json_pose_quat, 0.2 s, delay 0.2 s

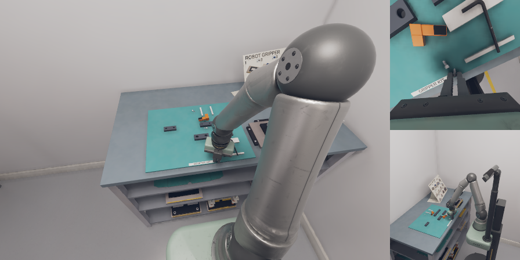R 376 -16 23, -1 0 -100, -39 -92 0, 9. Base. Head -9 49. Camera 10 138 660, 65 -10 -75, -15 -99 0
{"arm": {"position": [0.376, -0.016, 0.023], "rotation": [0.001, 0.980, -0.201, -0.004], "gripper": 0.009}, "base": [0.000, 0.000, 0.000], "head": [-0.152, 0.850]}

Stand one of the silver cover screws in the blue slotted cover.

{"arm": {"position": [0.376, -0.015, 0.044], "gripper": 0.000}, "head": [-0.154, 0.849]}
